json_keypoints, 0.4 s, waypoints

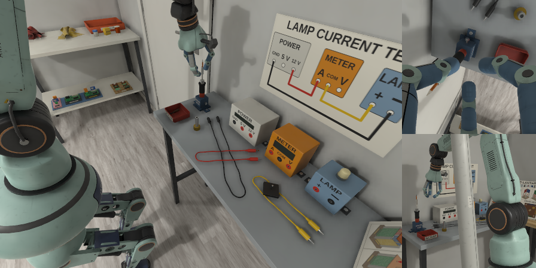R 479 89 1017, 27 7 -96, -95 19 -26, 27, tips 0 -21 146, 18 11 146, -19 11 146. Base. Camera 189 -511 1317, 33 66 -68, 90 -44 1
{"arm": {"points": [445.9, 80.2, 1131.8, 500.9, 84.6, 1022.7, 456.6, 93.4, 1010.7], "thumb": [0.0, -21.2, 146.5], "index": [18.3, 10.7, 146.1], "middle": [-18.9, 10.7, 146.0]}, "base": [0.0, 0.0, 0.000]}

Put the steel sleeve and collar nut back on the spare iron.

{"arm": {"points": [436.6, 26.2, 990.5, 459.3, 19.2, 870.6, 414.6, 33.2, 870.4], "thumb": [0.0, -21.0, 146.5], "index": [18.2, 10.7, 146.1], "middle": [-18.2, 10.2, 146.3]}}
